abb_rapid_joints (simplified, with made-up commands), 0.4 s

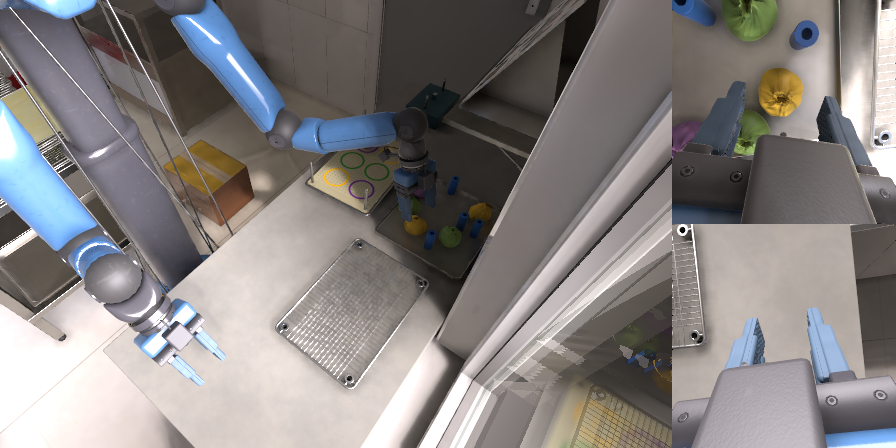R joints 7 -2 131 4 -94 -5, 501 -248 146, 57 1 -82, 0 -100 -1, 42. L joints 17 25 87 12 -96 -34, 626 334 85, 32 -12 -94, -34 -94 0, 68. Torso joints 736. Base. Camera 821 -302 848, -35 50 -79, 82 57 -1
T_ROB_R: MoveAbsJ [6.6,-1.9,131.2,4.1,-94.5,-4.6], v10, fine, tool0;
T_ROB_R: g_MoveTo 41.9;
T_ROB_L: MoveAbsJ [16.8,25.4,87.2,11.8,-96.4,-33.8], v10, fine, tool0;
T_ROB_L: g_MoveTo 68.3;
Set_torso [735.9];
Set_base [0.0,0.0,0.0];

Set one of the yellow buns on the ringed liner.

T_ROB_L: MoveAbsJ [17.0,23.7,81.1,11.9,-88.9,-36.0], v150, fine, tool0;
T_ROB_L: g_MoveTo 65.3;
